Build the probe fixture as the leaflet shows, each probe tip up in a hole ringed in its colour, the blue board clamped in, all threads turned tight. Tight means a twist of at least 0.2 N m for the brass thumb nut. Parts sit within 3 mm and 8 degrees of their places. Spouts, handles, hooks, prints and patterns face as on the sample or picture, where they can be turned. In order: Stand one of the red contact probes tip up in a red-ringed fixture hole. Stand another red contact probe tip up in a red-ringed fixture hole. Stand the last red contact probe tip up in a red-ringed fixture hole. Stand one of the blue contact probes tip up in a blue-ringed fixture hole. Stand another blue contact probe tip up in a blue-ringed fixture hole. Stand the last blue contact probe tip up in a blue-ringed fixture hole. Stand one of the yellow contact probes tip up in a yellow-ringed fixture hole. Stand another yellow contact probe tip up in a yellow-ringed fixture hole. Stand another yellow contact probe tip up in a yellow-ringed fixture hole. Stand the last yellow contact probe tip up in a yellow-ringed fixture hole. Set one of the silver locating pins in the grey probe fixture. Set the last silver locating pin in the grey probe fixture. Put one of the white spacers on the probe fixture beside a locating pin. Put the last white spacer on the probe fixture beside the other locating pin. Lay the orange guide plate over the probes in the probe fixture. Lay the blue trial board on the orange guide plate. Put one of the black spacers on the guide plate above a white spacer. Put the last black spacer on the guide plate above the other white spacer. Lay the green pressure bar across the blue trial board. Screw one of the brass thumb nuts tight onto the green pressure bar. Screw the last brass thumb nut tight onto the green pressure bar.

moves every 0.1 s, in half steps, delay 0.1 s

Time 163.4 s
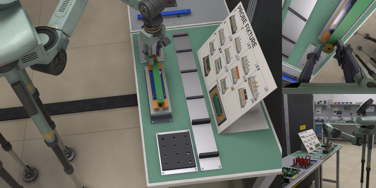C554 R498743475500600500432500427038e434693537

R502498501500386500500e498496499
R500498500500388500500e497498501
R500500500500388500500e501506503
R500500500500388500500e501506503
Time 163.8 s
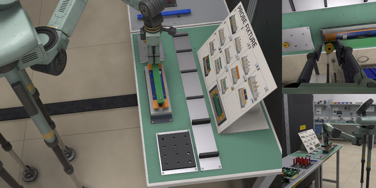C554 R499743475500600500509500400038e434693537

R500500500500386500500e497500501
R500500500500388500500e497498501
R500500500500388500500e498494499
R498500499500386500500e502504501
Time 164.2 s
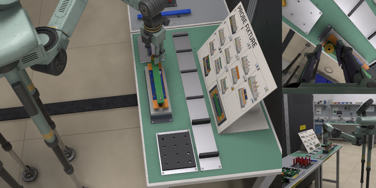C554 R499743475500600500579500439038e434693537

R498500499500388500500e496494498
R500500500500396500462
R500500500500432500500
R500502500500476500500
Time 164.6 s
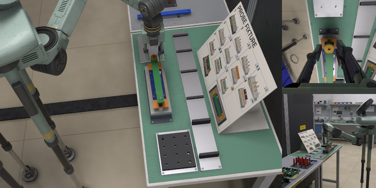C554 R498743475500600500599500516038e432690536

hold
hold
R500500500500500500500
hold
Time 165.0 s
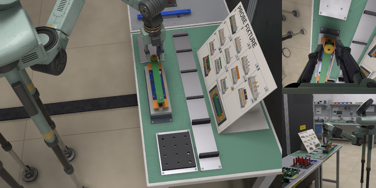C554 R498743475500600500596500527029e432689535

hold
hold
R502500501500546500500
R502500501500592500500e520546514
